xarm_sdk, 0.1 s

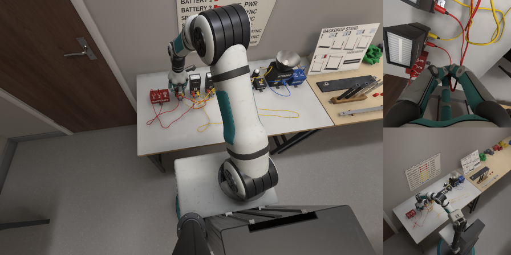R 605 153 938, -6 7 -100, -85 52 9, 7, tips 0 -4 145, 8 1 147, 10 11 144, -12 10 143, -9 0 147. Base. Camera 4 178 1659, 44 -7 -90, -17 -99 0
arm.set_servo_cartesian([605.3, 153.4, 937.9, 174.9, 1.5, -121.6])
arm.set_gripper_position(37)
arm.move_thumb(0.0, -4.1, 145.3)
arm.move_index(8.0, 0.8, 147.4)
arm.move_middle(10.1, 11.2, 144.4)
arm.move_ring(-11.7, 9.8, 143.5)
arm.move_little(-8.8, -0.4, 147.2)
base.move(0.0, 0.0, 0.0)

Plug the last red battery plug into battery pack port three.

arm.set_servo_cartesian([619.2, 163.4, 961.9, 176.1, 2.5, -119.1])
arm.set_gripper_position(152)
arm.move_thumb(0.0, 24.0, 121.1)
arm.move_index(-35.0, 10.8, 105.3)
arm.move_middle(-12.7, -17.9, 113.5)
arm.move_ring(12.4, -16.9, 113.5)
arm.move_little(31.0, 9.6, 105.8)
base.move(0.0, -0.1, 0.0)
